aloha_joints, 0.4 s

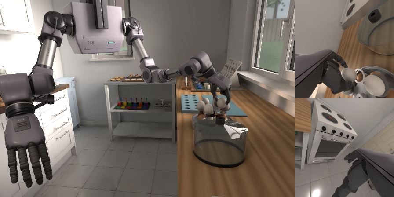R joints 22 23 85 23 -71 -2, 592 -425 986, 0 0 -100, 100 0 0, 96, tips 15 -12 123, 26 105 124, 5 106 125, -16 106 122, -40 102 103. L joints 30 0 77 -22 -73 0, 628 355 1013, -7 36 -93, -99 -14 2, 23, tips 16 -20 124, 23 -71 126, 5 -45 62, -12 -43 55, -28 -41 51. Torso joints 575. Base. Camera 1102 -439 1276, -78 57 -27, 60 80 -4
[0.532, 0.008, 1.341, -0.390, -1.278, 0.007, 0.24, 0.016, -0.020, 0.124, 0.023, -0.071, 0.126, 0.005, -0.045, 0.062, -0.012, -0.043, 0.055, -0.028, -0.041, 0.051, 0.385, 0.396, 1.490, 0.405, -1.235, -0.033, 1.00, 0.015, -0.012, 0.123, 0.026, 0.105, 0.124, 0.005, 0.106, 0.125, -0.016, 0.106, 0.122, -0.040, 0.102, 0.103, 0.575, 0.000, 0.000, 0.000]

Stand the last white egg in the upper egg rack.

[0.523, 0.008, 1.311, -0.393, -1.245, 0.011, 0.08, 0.017, -0.035, 0.121, 0.022, -0.057, 0.122, 0.005, -0.045, 0.062, -0.012, -0.043, 0.055, -0.028, -0.041, 0.051, 0.385, 0.396, 1.490, 0.405, -1.235, -0.033, 1.00, 0.015, -0.012, 0.123, 0.026, 0.105, 0.124, 0.005, 0.106, 0.125, -0.016, 0.106, 0.122, -0.040, 0.102, 0.103, 0.575, 0.000, 0.000, 0.000]
